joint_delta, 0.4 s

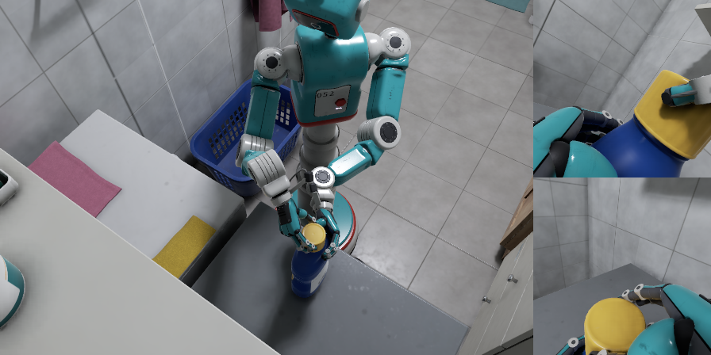R joints 66 22 -10 84 41 -87 52, 486 -145 259, 25 66 -71, 93 -36 0, 43, tips 10 8 82, 16 61 83, 5 61 82, -7 26 38, -14 26 35. L joints 66 -12 -69 58 -33 -55 171, 493 -138 200, 70 -71 -3, -71 -70 0, 48, tips 12 6 81, 14 -51 83, 5 -52 85, -8 -55 81, -18 -56 72. Torso joints 380. Camera 843 -252 1085, -52 4 -85, 16 98 -6

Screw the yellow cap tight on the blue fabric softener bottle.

R479451413617205408798485t504539482i498478498m499477495r500500500l500500500 L501497500494500502503486t498467498i499516496m498522492r502510499l500501500
